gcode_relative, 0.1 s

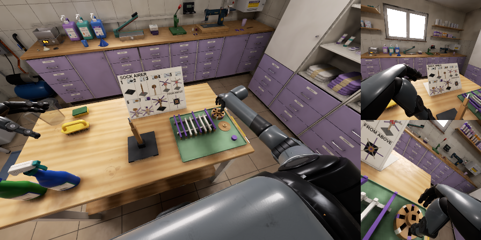R 603 -489 92, -1 1 -100, 97 -24 -1, 54, tips 17 12 123, 27 82 124, 6 82 124, -13 41 66. L 539 333 378, 7 -69 -72, -99 7 -16, 96, tips 17 13 122, 29 -106 123, 6 -107 125, -18 -107 121. Base. Head -20 52. Camera 121 -26 716, 58 -21 -78, -34 -94 0

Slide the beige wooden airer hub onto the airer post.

T1 G91 G1 X-0.2 Y-1.4 Z-5.5 A-0.6 B-0.3 C0.0 S51.5
T1 M100 (thumb) -0.1 3.0 0.0
T1 M100 (index) 0.4 -1.7 0.0
T1 M100 (middle) 0.0 -1.5 0.1
